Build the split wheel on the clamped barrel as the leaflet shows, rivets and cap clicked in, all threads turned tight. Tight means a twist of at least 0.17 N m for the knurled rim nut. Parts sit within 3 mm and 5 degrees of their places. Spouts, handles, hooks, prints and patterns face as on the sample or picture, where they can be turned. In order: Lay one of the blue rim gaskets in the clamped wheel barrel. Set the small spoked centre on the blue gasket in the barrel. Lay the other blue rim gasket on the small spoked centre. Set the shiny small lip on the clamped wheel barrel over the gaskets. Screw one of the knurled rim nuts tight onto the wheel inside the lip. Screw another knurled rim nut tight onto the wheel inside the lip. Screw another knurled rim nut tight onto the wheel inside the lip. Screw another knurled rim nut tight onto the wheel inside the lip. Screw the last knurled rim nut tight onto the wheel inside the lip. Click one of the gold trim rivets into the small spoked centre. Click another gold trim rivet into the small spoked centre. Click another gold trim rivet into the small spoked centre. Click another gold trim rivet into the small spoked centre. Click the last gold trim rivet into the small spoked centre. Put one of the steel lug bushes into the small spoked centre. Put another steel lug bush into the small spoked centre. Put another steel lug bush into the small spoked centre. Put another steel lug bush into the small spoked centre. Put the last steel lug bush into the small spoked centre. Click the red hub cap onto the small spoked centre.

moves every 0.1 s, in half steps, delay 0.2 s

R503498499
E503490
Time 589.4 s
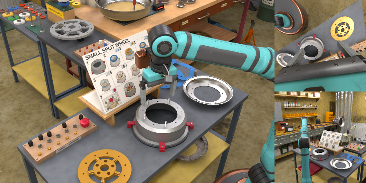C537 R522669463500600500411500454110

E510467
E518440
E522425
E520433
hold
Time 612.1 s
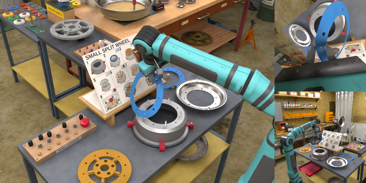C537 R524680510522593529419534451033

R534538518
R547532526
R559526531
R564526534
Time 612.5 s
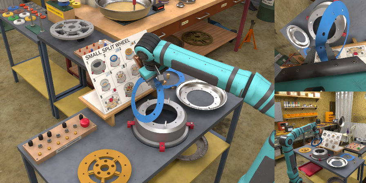C537 R526688511521593529419534451033

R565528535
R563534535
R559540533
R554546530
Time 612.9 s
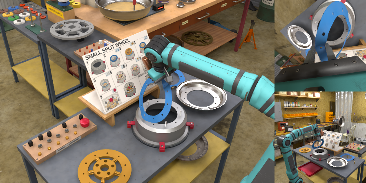C537 R537694518521593529419533451033

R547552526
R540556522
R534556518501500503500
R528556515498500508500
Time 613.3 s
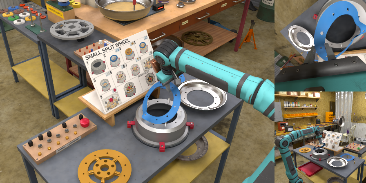C537 R544700522521593529419533451033

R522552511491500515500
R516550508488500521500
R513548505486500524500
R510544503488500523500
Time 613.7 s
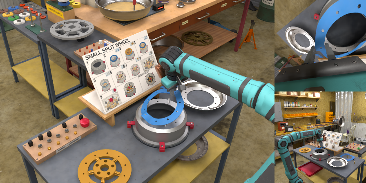C537 R549711525517595526418528450033

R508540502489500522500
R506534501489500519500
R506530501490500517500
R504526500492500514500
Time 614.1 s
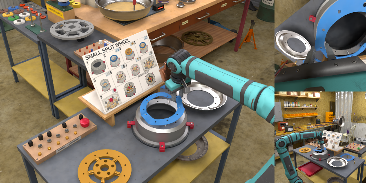C537 R551718526506598520415516449033

R503522499493500512500
R501516498495500509500
hold
hold
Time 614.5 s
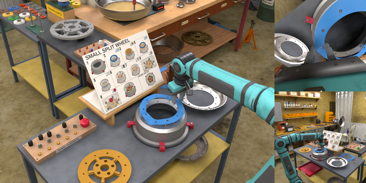C537 R551723527497599514414505448033

hold
hold
hold
hold
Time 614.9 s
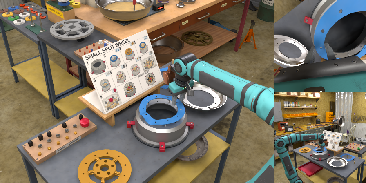C537 R551724527495599513414503449033

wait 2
R503498495500504500500
R504498493500508500500
R507498488500514500500
R507498488500516500500
hold
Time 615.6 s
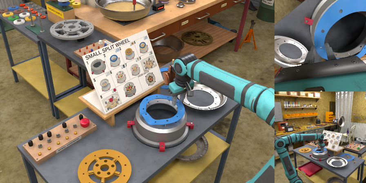C537 R552724526496599513413503452033

R503500495
R501502498
R501504498
R501508498
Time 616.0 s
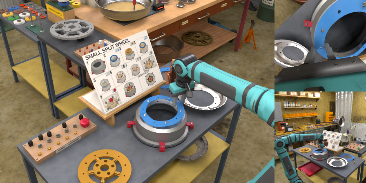C537 R552724525497599514410503456033

R501512498
R501516498
R501518498
R501518498
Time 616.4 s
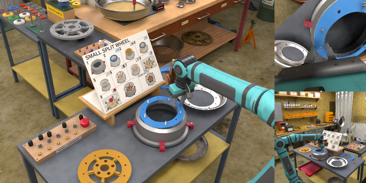C537 R552726525497599514410503456033

R501518498
hold
hold
hold
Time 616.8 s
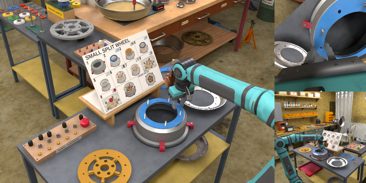C537 R552729525497599514410503456033

hold
R501498498502500501506
hold
hold
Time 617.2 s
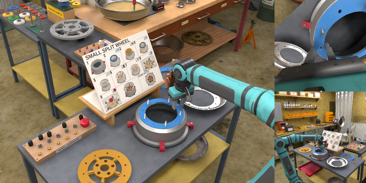C537 R552729525497599514410503456033

hold
R499488497
R495468493
R483444485498496499503
R468420475496490498500
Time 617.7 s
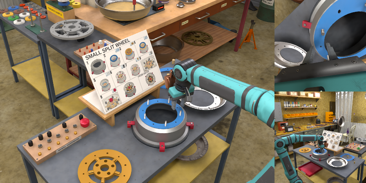C537 R552729525496599514410503456039

R449406464491480496511
R429392455488470494500
R416388450483462493507
R408390447481458493500
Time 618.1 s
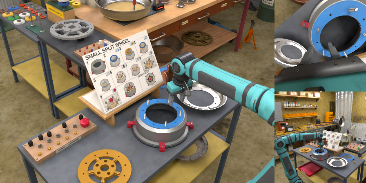C537 R547717521497599512413503450051

R416404450483462493500
R431422459488474496500
R453446472493486499500
R474468484
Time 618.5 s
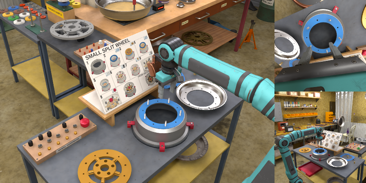C537 R532700513500600502426501433058

hold
hold
hold
hold
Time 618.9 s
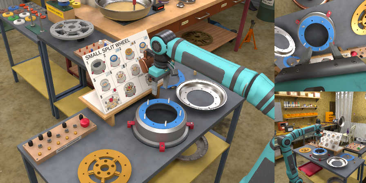C537 R528695511500600500429500430058

R487506482500500500503
R471514463500500500509
R444528434500502500500
R423540413500506500508
R407550395500508500500
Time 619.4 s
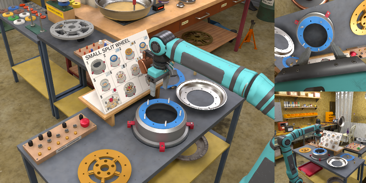C537 R525696508500600500429500430067

R397554385500510500507
R394556379499510501500
R391556379499510501508
R392558378499510501500
